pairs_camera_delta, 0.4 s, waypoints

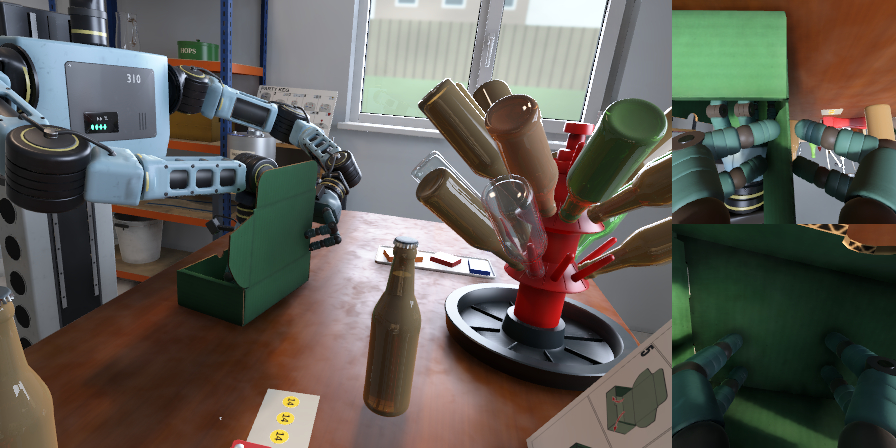R -160 122 840, -8 96 29, 23 -26 94, 75, tips 19 -46 131, 19 46 131, -19 46 131, -19 -46 131. L -70 41 871, -39 73 -56, 90 19 -39, 10, tips 19 16 109, 19 -11 109, -19 -22 109, -19 14 109. Base. Camera 1136, 7 -96 -29

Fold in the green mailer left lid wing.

R: position x=-1 y=+10 z=+2 rotation rx=-0.2 ry=-0.1 rz=-0.1 grip=-2 thumb thumb_x=-1 thumb_y=+3 thumb_z=+1 index index_x=+0 index_y=+0 index_z=+1 middle middle_x=+0 middle_y=+0 middle_z=+1 ring ring_x=+0 ring_y=+0 ring_z=+1 | L: position x=+1 y=+2 z=-1 rotation rx=+0.0 ry=-0.1 rz=+0.0 grip=-10 thumb thumb_x=+0 thumb_y=-14 thumb_z=-11 index index_x=+0 index_y=+19 index_z=-20 middle middle_x=+0 middle_y=+23 middle_z=-18 ring ring_x=+0 ring_y=-22 ring_z=-19 | base forward=+0 left=+0 turn_left=+0.0
